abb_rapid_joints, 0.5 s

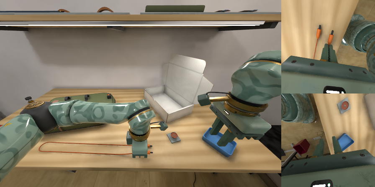R joints 131 62 -96 130 -109 117 -60, 399 -248 978, 0 0 -100, 100 -2 0, 28. L joints 99 15 -87 111 -133 114 -31, 416 3 854, 0 0 -100, -100 -1 0, 2. Torso joints 202. Base. Head 0 32. Camera 219 0 1256, 85 0 -53, 0 -100 0
T_ROB_R: MoveAbsJ [130.6,61.9,-96.0,129.8,-109.1,117.2,-60.1], vmax, fine, tool0;
T_ROB_R: g_MoveTo 27.7;
T_ROB_L: MoveAbsJ [98.8,14.6,-87.1,111.3,-132.8,114.4,-30.8], vmax, fine, tool0;
T_ROB_L: g_MoveTo 2.5;
Set_torso [201.8];
Set_base [0.0,0.0,0.0];
Set_head [0.0,32.0];

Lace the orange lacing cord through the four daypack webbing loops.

T_ROB_R: MoveAbsJ [126.9,51.9,-93.8,126.8,-108.2,113.7,-51.5], vmax, fine, tool0;
T_ROB_L: MoveAbsJ [105.4,20.0,-75.8,114.7,-129.8,129.4,-10.3], vmax, fine, tool0;
T_ROB_L: g_MoveTo 0.0;
